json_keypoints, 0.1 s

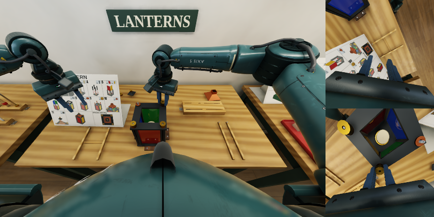R 471 0 202, 0 1 -100, 40 92 0, 22. L 400 339 254, -1 0 -100, -72 70 0, 40. Base. Head 0 49. Camera 108 0 566, 66 0 -75, 0 -100 0
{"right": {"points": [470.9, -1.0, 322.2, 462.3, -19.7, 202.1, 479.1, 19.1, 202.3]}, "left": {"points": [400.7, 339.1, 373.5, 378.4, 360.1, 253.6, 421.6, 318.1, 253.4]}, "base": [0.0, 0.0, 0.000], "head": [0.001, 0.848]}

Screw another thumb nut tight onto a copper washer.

{"right": {"points": [470.7, -1.5, 322.2, 461.8, -6.8, 202.3, 477.6, 5.8, 202.2]}, "left": {"points": [400.8, 339.0, 373.7, 378.5, 360.0, 253.8, 421.7, 318.0, 253.6]}, "base": [0.2, 0.2, 0.000]}
